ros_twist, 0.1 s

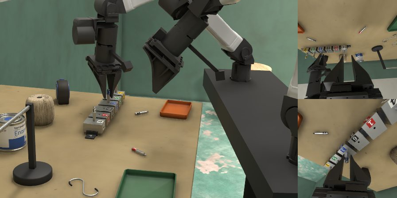R 490 -99 58, 8 -16 -98, 90 43 0, 18. L 359 98 144, 62 -9 -78, 14 99 0, 24. Camera 419 1121 461, -4 -95 -32, -100 2 4

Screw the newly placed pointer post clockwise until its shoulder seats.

right_twist: {linear: {x: -0.011, y: 0.008, z: -0.003}, angular: {x: 0.03, y: 0.02, z: 2.22}}
right_gripper: {position: 0.018}
left_twist: {linear: {x: 0.000, y: -0.001, z: 0.000}, angular: {x: 0.00, y: 0.00, z: 0.00}}
left_gripper: {position: 0.024}
